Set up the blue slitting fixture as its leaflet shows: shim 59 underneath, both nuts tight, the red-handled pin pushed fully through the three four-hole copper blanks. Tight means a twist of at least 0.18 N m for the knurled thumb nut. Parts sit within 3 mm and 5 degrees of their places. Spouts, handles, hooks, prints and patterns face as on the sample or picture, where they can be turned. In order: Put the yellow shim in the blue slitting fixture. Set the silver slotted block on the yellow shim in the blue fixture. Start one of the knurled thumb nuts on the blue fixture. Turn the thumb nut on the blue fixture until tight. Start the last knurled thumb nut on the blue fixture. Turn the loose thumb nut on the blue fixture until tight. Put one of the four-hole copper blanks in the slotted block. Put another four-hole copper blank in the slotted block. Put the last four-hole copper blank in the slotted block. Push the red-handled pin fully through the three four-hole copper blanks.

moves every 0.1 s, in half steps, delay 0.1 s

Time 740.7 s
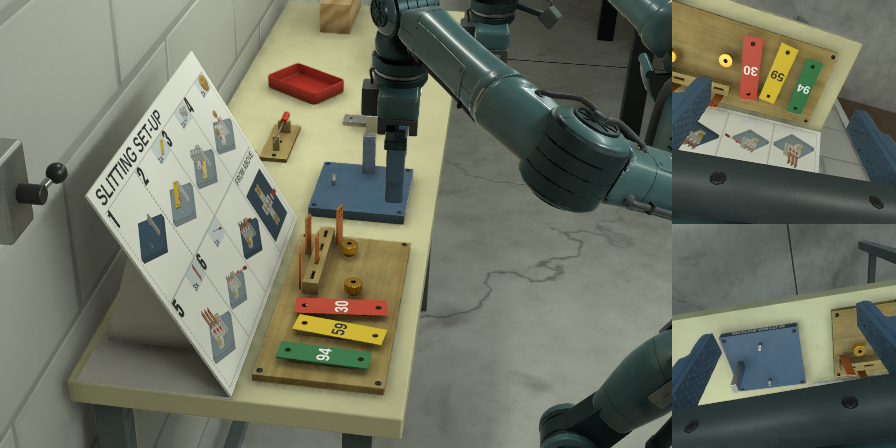C531 R557665615501600500490500400110e597621677 L520657539501600500491500400110e558616476

hold
B501498500
B505494499
B510489498
B514484497
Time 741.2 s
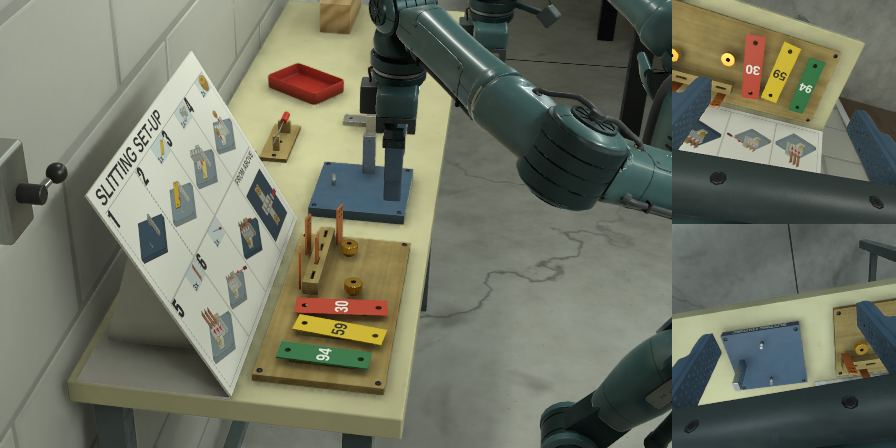C531 R555665618501600500490500401110e596621680 L519656541501600500491500400110e556616479

B518479497
B521474496
B524470495
B527467495
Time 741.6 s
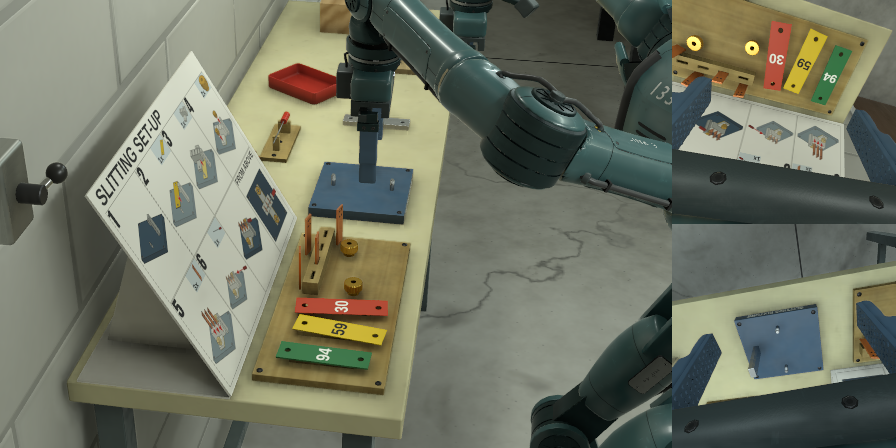C531 R547665633501600500488500401110e590621693 L509656557501600500489500401110e547616492

B529466495
B530465494
B530465494
B529465494
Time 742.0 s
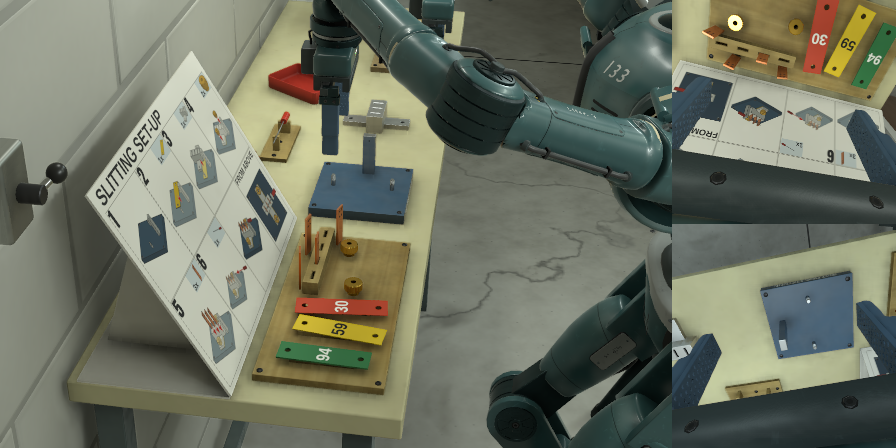C531 R536665652501600500487500401110e580621710 L497657576501600500487500401110e534616510

B527466495
B525469495
B523473496
B520477496
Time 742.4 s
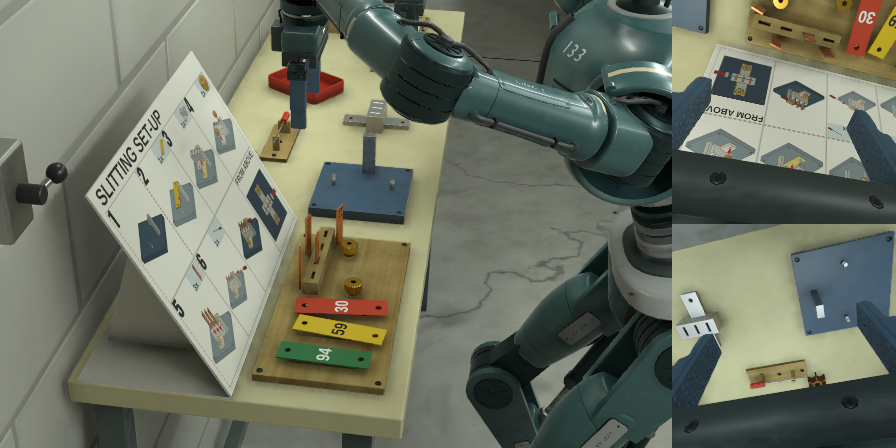C531 R529665666501600500485500401110e573621726 L489657591501600500486500401110e524616527

B516481497
B512486498
B507491499
hold
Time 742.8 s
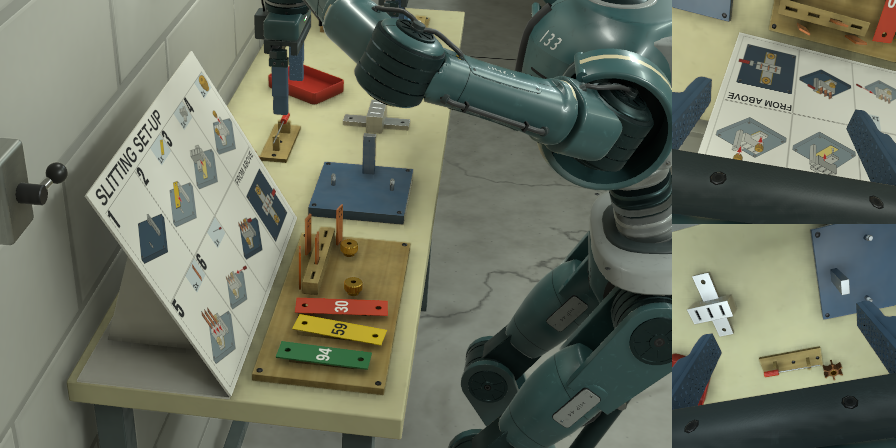C531 R525665674501600500485500401110e569622734 L484657600501600500485500401110e519616535

hold
hold
hold
hold
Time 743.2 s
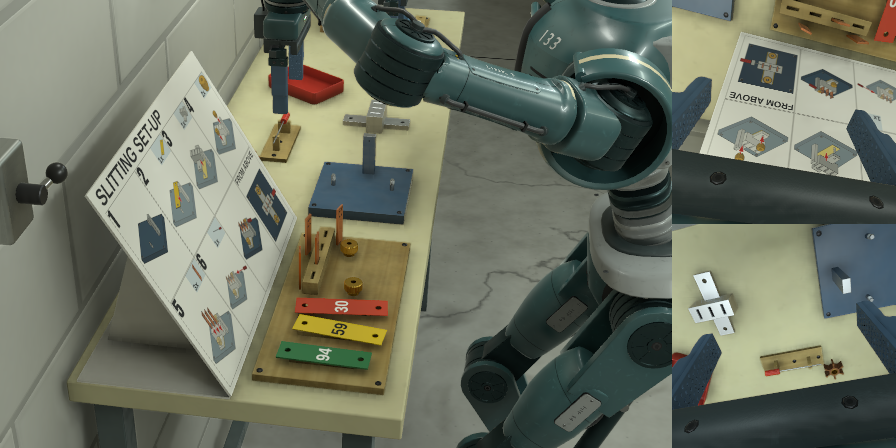C531 R525665674501600500485500401110e569621734 L484657599501600500485500401110e519616535

hold
hold
L508506483500500500460
L516512463500502500460
L524520437500504500460
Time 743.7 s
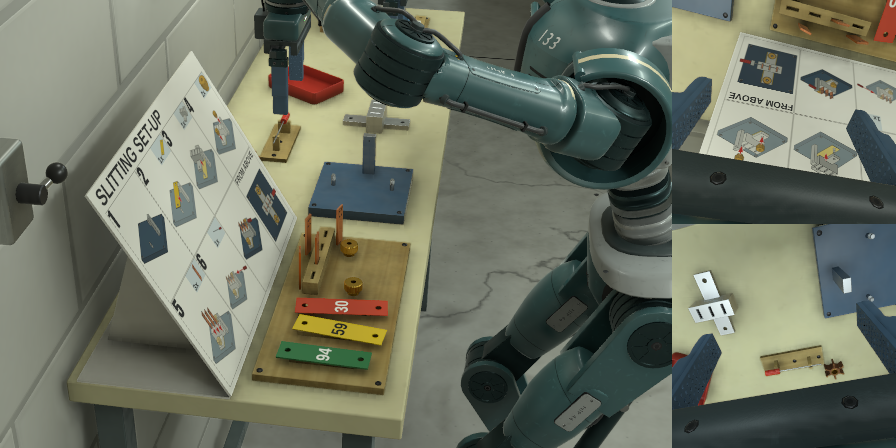C531 R525665674501600500485500401110e569621734 L486657597501600500485500401101e520617530

L531528419500504500460
L538538403500504500460
L543544395500506500465
L545550393500506500500e565534404
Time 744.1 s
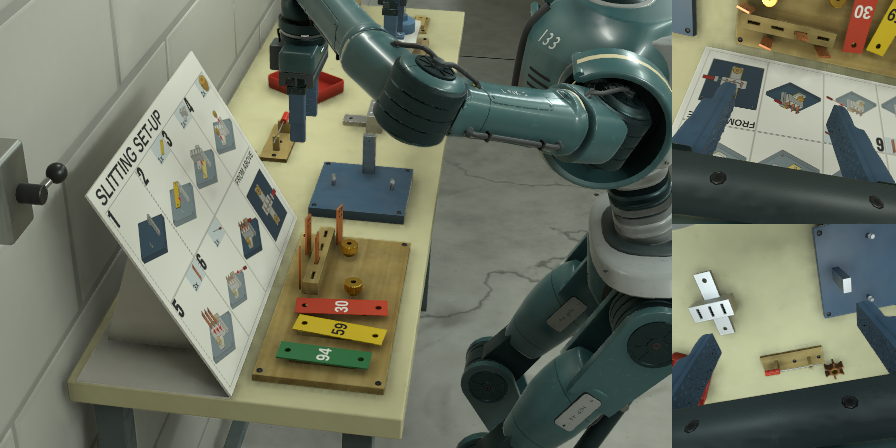C531 R525665674501600500485500401110e569622734 L493664578500600500482500402065e529624510

L545556396499504499500
L542562399499506499500
L539568402499506499500
L535578409500504500500
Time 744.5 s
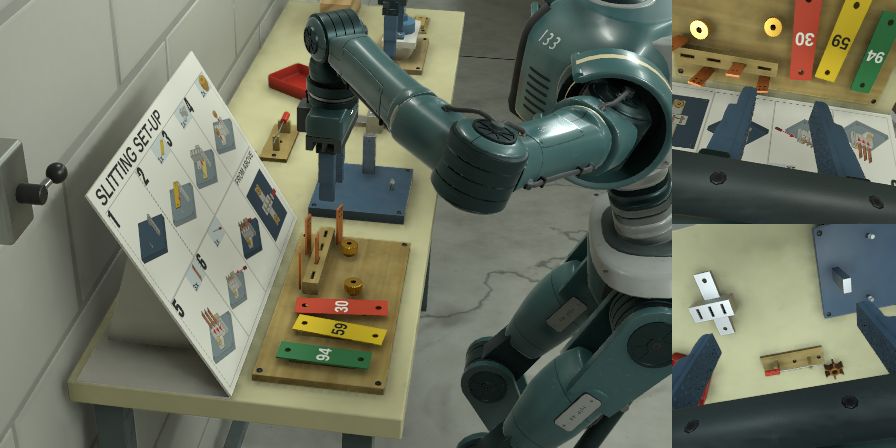C531 R525665674501600500485500401110e569622734 L503677555500600500477500403044e546634491

L532586420500504500500
L524586440499506499500
L515580462
L507562479500502500500
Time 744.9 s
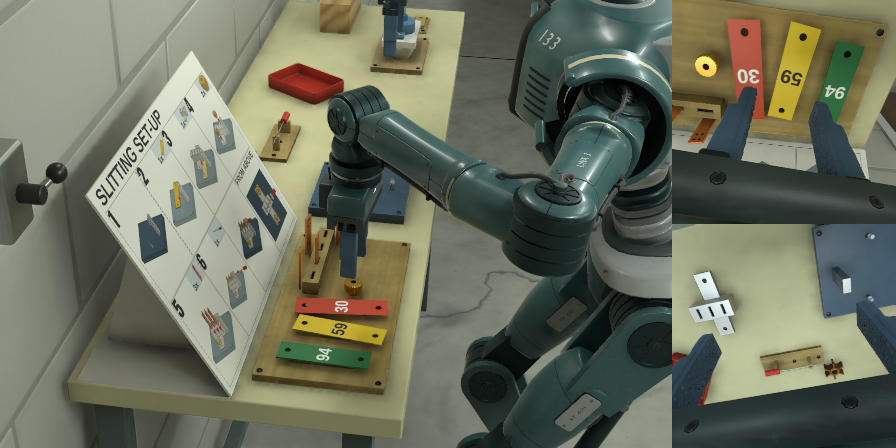C531 R525665674501600500485500401110e569622734 L509696540500600500474500404044e559643483

L505542489499502501500
L501520496
L500506500500500500500
hold
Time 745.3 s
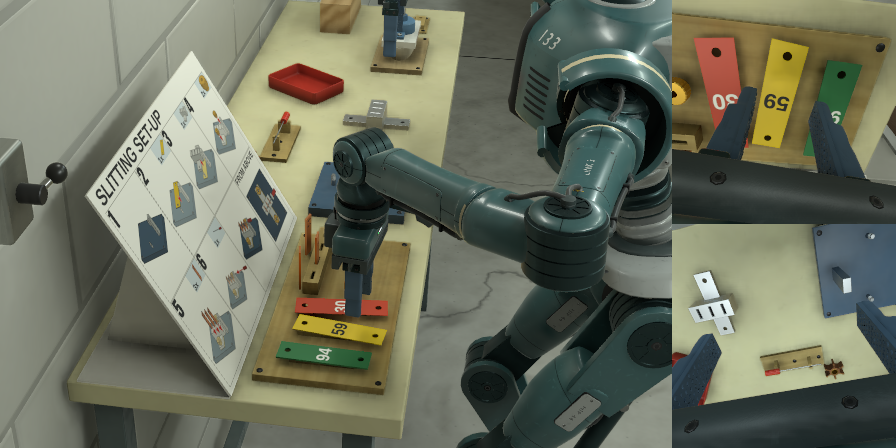C531 R525665674501600500485500401110e569622734 L510704538500600500473500404044e561644483

hold
L490516504
L480536509
L480544509
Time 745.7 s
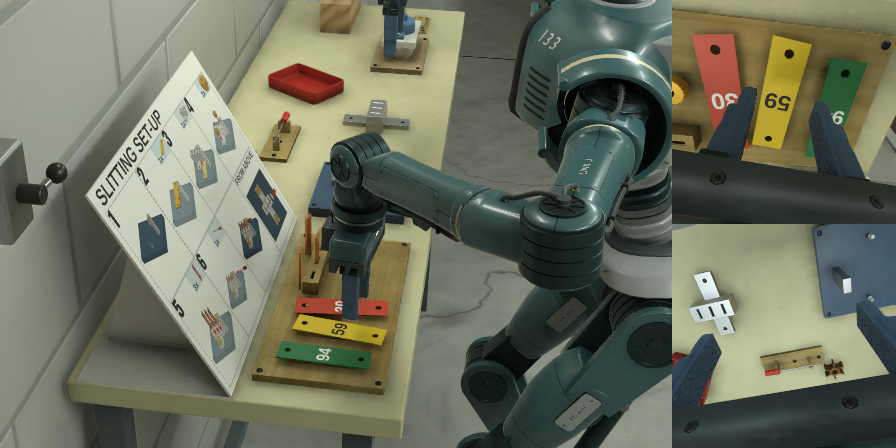C531 R525665674501600500485500401110e569622734 L508708539500600500473500404044e558644484

L486542506
L493538502
L497532500e492500503
L499518501e494498500
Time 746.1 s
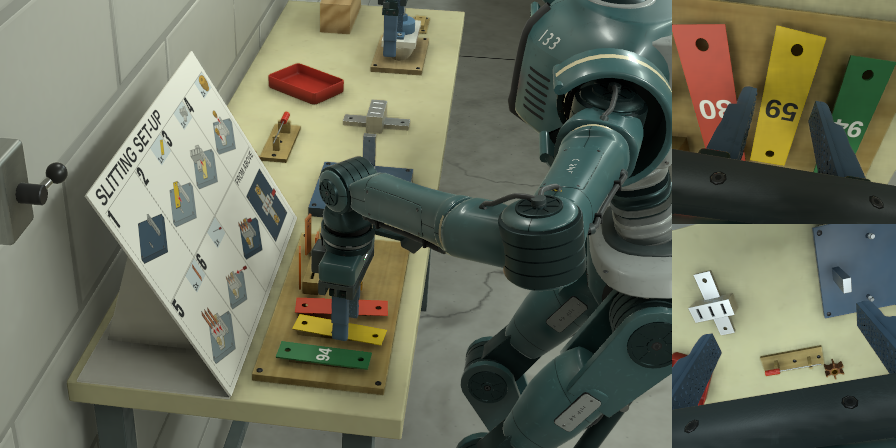C531 R525665674501600500485500401110e569621734 L506716539500600500473500404044e555645485

Le500500500
L500500500
hold
hold
hold
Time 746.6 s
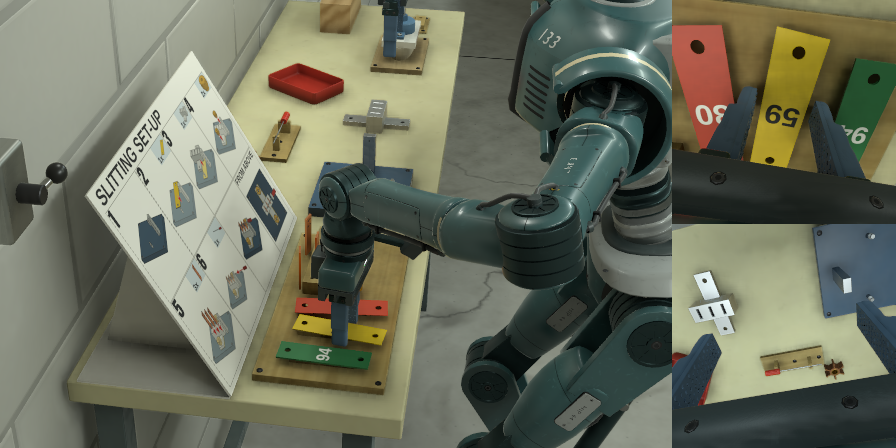C531 R525665674501600500485500401110e569621734 L506717539500600500473500404044e555645485

L500500500500500500487
hold
hold
hold
hold
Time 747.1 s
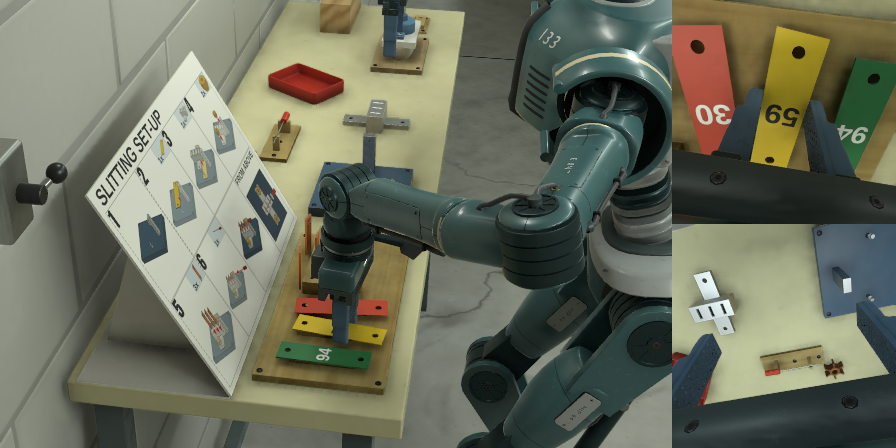C531 R525665674501600500485500401110e569621734 L506717539500600500473500404034e555645485

L500500500500500500496
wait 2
R497510514500514500460 L500482503
R495520534500534500460 L502460507
R493534554500554500460 L503440528500498500500
R490550568500572500460 L505430555
